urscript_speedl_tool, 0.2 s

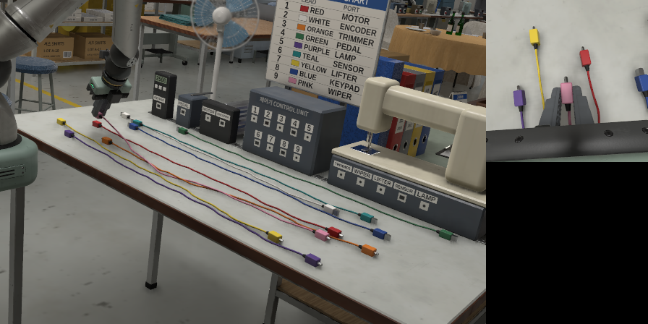R -353 494 1747, -33 87 37, 74 0 67, 15. Base. Camera 1364, 4 32 95, 99 -14 0

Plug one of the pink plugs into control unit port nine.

speedl(in_tool([-0.141, 0.117, -0.136, -0.30, -0.01, 0.50]), a=5)
rq_move(255)
set_base([0.000, 0.000, 0.00])
